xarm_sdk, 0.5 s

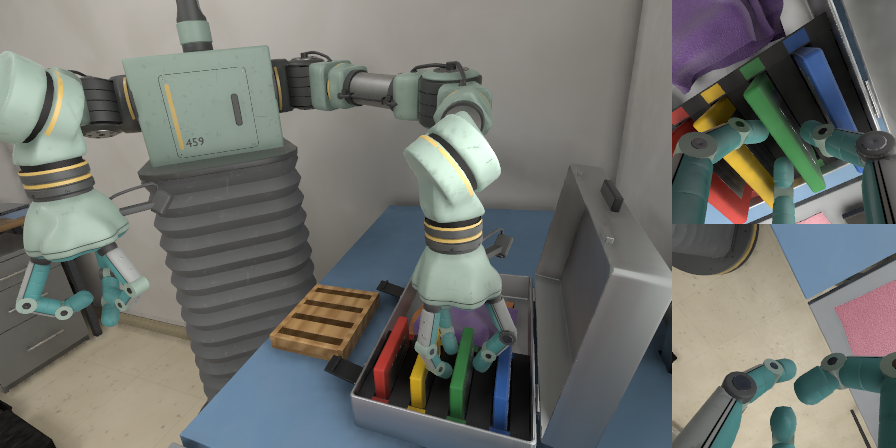R 493 -155 976, 0 0 -100, 98 -17 0, 9, tips 0 3 145, 15 9 111, -15 8 110. L 616 231 876, 3 2 -100, 67 75 4, 31, tips 0 24 146, 20 -12 146, -20 -12 146. Base. Camera 943 16 1204, -91 23 -35, 29 95 -11
right.set_servo_cartesian([493.1, -154.7, 976.2, -179.8, 0.2, 80.0])
right.set_gripper_position(57)
right.move_thumb(0.0, 3.3, 145.4)
right.move_index(15.2, 8.7, 110.9)
right.move_middle(-15.3, 8.3, 109.8)
left.set_servo_cartesian([616.2, 230.8, 875.9, 177.9, 0.5, 138.3])
left.set_gripper_position(188)
left.move_thumb(0.0, 24.2, 146.1)
left.move_index(20.4, -11.5, 146.2)
left.move_middle(-20.2, -12.0, 146.2)
base.move(0.0, 0.0, 0.0)

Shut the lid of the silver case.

right.set_servo_cartesian([495.3, -146.8, 971.9, -179.4, -0.9, 81.7])
right.set_gripper_position(59)
right.move_thumb(0.0, 0.2, 146.4)
right.move_index(16.6, 10.0, 107.8)
right.move_middle(-16.3, 9.3, 107.8)
left.set_servo_cartesian([616.6, 231.8, 895.4, 178.0, 0.4, 137.8])
left.set_gripper_position(408)
left.move_thumb(0.0, 42.6, 146.1)
left.move_index(37.5, -21.2, 146.2)
left.move_middle(-37.4, -21.7, 146.3)
